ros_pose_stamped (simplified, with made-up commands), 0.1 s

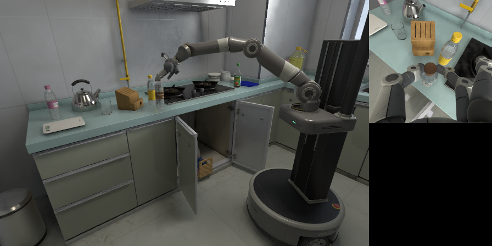R 891 -401 1031, 67 -38 -64, -47 -88 3, 23, tips 0 -25 175, 30 110 169, 0 21 178, -30 110 168. Base. Camera 859 1037 1290, -9 -92 -39, -99 11 -3
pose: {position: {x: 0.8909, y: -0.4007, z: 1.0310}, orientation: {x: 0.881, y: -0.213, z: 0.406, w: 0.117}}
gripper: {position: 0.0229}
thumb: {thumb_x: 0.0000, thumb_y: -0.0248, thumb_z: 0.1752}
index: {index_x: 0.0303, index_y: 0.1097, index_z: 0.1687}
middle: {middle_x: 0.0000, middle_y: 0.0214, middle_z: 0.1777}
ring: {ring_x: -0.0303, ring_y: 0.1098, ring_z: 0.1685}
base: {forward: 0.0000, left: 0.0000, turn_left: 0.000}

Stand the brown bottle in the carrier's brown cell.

pose: {position: {x: 0.8842, y: -0.3984, z: 1.0468}, orientation: {x: 0.880, y: -0.212, z: 0.408, w: 0.117}}
gripper: {position: 0.0082}
thumb: {thumb_x: 0.0000, thumb_y: -0.0011, thumb_z: 0.1650}
index: {index_x: 0.0303, index_y: 0.1017, index_z: 0.1737}
middle: {middle_x: 0.0000, middle_y: -0.0161, middle_z: 0.1581}
ring: {ring_x: -0.0303, ring_y: 0.1018, ring_z: 0.1735}
